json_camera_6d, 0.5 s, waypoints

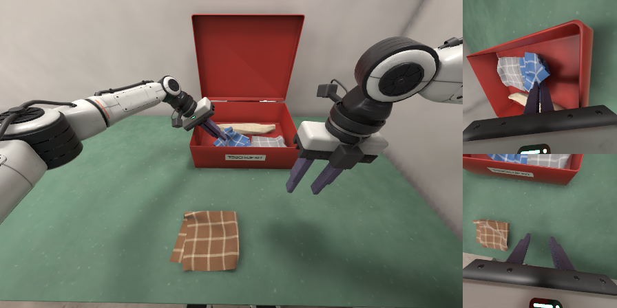R 169 77 382, -9 69 72, 100 8 5, 51. L -37 -65 647, 59 49 64, -80 38 45, 4. Base. Head 0 46. Camera 1281, 0 -70 -72
{"right": {"position": [0.169, 0.077, 0.382], "rotation": [0.023, -0.719, 0.695, 0.996, 0.078, 0.047], "gripper": 0.051}, "left": {"position": [-0.037, -0.065, 0.647], "rotation": [0.021, 0.783, -0.622, -0.805, 0.382, 0.454], "gripper": 0.004}, "base": [0.000, 0.000, 0.000], "head": [0.002, 0.799]}

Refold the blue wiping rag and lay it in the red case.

{"right": {"position": [0.169, 0.077, 0.382], "rotation": [0.023, -0.719, 0.695, 0.996, 0.078, 0.047], "gripper": 0.051}, "left": {"position": [-0.039, -0.061, 0.651], "rotation": [0.019, 0.782, -0.623, -0.812, 0.375, 0.447], "gripper": 0.006}, "base": [0.000, 0.000, 0.000], "head": [0.002, 0.799]}
